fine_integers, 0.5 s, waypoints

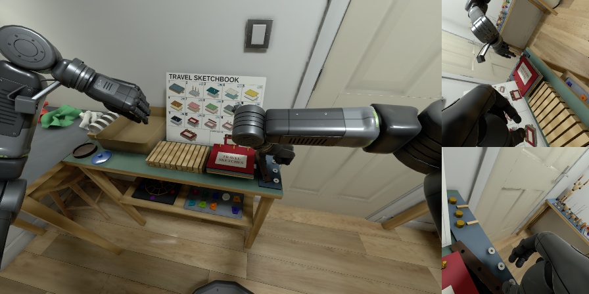R 509 -132 892, 11 -5 -99, 37 -92 8, 30, tips 15 24 124, 24 69 125, 6 69 125, -10 40 66, -22 39 60. L 531 272 1021, 42 -5 -91, 12 99 0, 1, tips 15 -35 124, 16 -58 126, 6 -44 74, -10 -40 66, -21 -39 60. Base. Head 4 33. Camera 172 8 1259, 73 6 -68, 7 -100 -1
50867,-13213,89236,30144,5927,1455,3013,1507,2420,12427,2373,6925,12542,607,6941,12535,-975,4034,6614,-2172,3905,5994,53091,27216,102112,1587,26999,-352,104,1496,-3492,12403,1641,-5839,12593,642,-4353,7438,-1015,-4034,6586,-2119,-3870,5985,0,0,0,678,5714

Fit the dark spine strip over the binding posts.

50304,-12912,84402,30717,1631,1018,3009,1503,2441,12425,2371,6856,12560,607,6934,12538,-979,4043,6686,-2112,3906,5973,53099,27190,102108,1588,26999,-360,73,1503,-3481,12404,1638,-5844,12592,642,-4355,7450,-1027,-4007,6531,-2088,-3863,5993,1,9,-1,677,5715
